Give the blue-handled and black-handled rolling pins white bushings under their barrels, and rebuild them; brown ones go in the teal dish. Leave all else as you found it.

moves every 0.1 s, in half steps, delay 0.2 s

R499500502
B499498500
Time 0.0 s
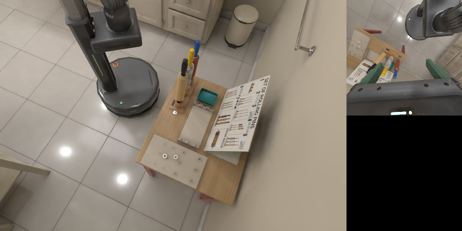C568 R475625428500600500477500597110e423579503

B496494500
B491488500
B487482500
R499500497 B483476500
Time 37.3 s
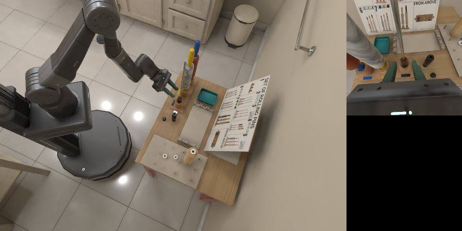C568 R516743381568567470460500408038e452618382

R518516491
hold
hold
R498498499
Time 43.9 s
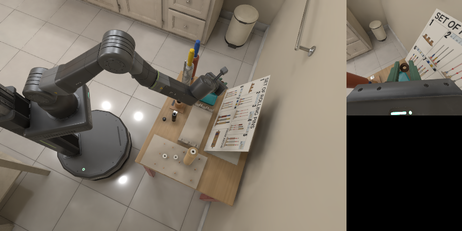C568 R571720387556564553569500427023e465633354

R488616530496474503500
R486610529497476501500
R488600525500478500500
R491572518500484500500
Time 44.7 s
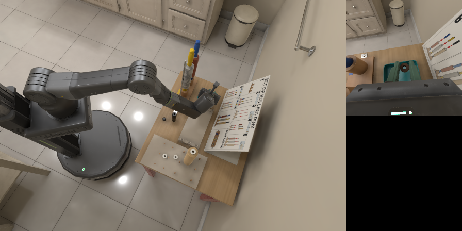C568 R568760397535567565588500453023e477663355

hold
hold
R497498501
R497504501
R497512501
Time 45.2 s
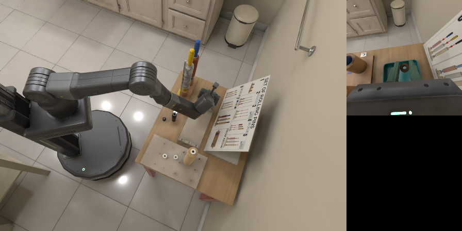C568 R568761397535567566588500453023e477663354

R497524501
R497536501
R497538501
R497528501
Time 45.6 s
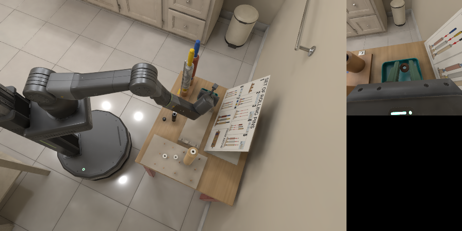C568 R568766397535567566588500453023e478667355

R500512500
hold
hold
hold
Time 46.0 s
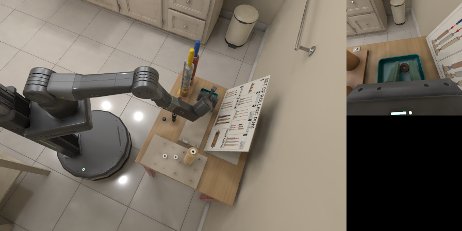C568 R568770397535567566588500453023e479671355

hold
R497498501500500500510
R497498501500500500509
hold
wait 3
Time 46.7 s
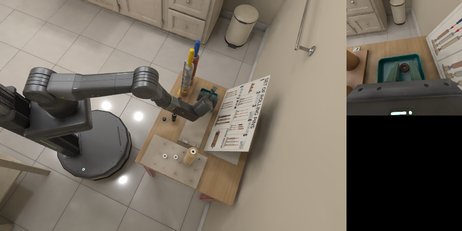C568 R568770397535567566588500453033e479671355

R497494501
R497480501
R498464499
R498452499
R497446496499502502500
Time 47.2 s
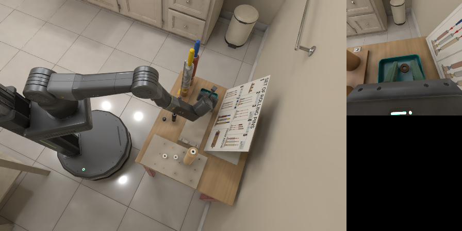C568 R567767397535567566588500453032e478667355

R487458480494512508500
R477474460489524513506
R466486439484536519500
R456492427482548522500
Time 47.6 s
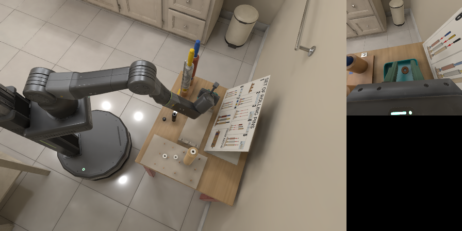C568 R566758394536570561585502447032e476656354

R451494423481556520500
R449498422482558518500
R448498419486560515500
R446498415488562510500
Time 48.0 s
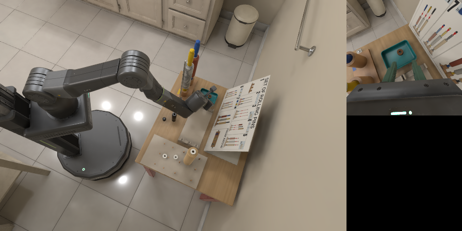C568 R557757378543582538560505420038e469640352

R440496413488564505500
R436498413490564502500
R432498411492562498500e478466482
R424498409491560496500
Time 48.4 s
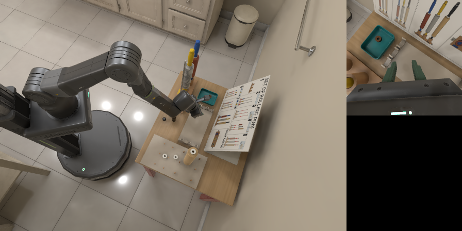C568 R545756360548587509517501402038e464630349

R416500408491558491500
R411502409492556489500
R409504413493554488500
R407504417492550485500
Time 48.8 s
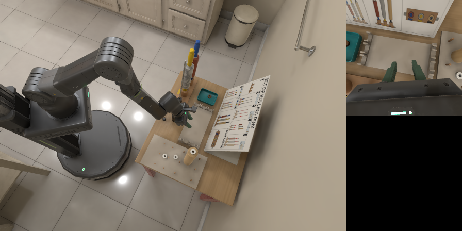C568 R529756341550585482474495404038e459624344

R407510417491546482500
R409514417490542479500
R414516425490536479500
R423514433491528482500
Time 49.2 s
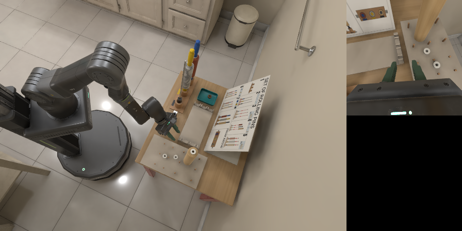C568 R509757323550577460441496419038e458625337

R442510451493520488500
R463506471495514491500
R481502489
hold
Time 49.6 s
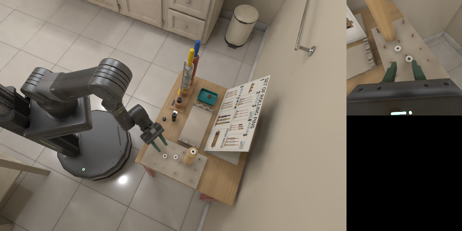C568 R495760310550568446427500432038e459630329

R497498501
hold
R500500500
R505508494
R512518488
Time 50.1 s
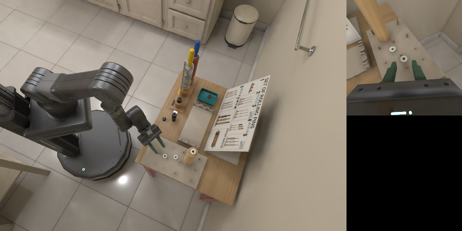C568 R494760309549567445426500433038e459631328

R522530477
R528536469
R522532473
R514520485
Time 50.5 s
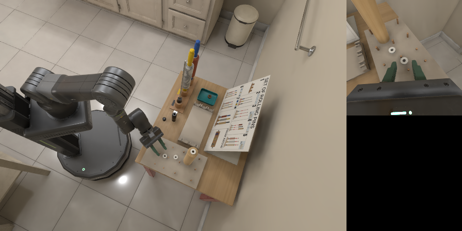C568 R497766305549567445426500433038e462637324

R505508494
hold
hold
R499498502500500500462
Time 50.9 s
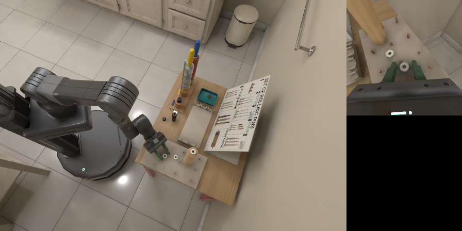C568 R500770302549567445426500433038e463640322

hold
hold
hold
hold
hold
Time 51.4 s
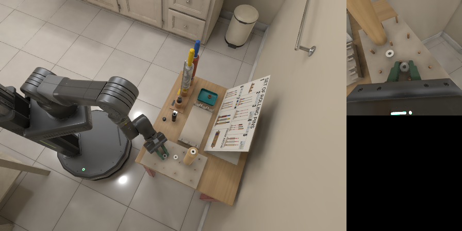C568 R500770302549567445426500433023e463640323

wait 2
R497482501
R497460501
R500432509500498500500
R504414520500496500500
R509404536498492499500
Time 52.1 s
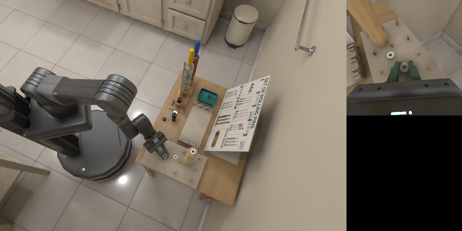C568 R500764302549567445426500433023e459632324

R511404550500490500500
R514404558500490500500
R517406562501490498500
R517408564501490498500
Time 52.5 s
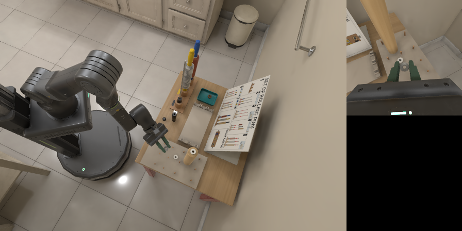C568 R503744310553567448430500429023e449614336

R517408564500490500500
R518406562500490500500
R518406562498490499500
R518406562498488499500
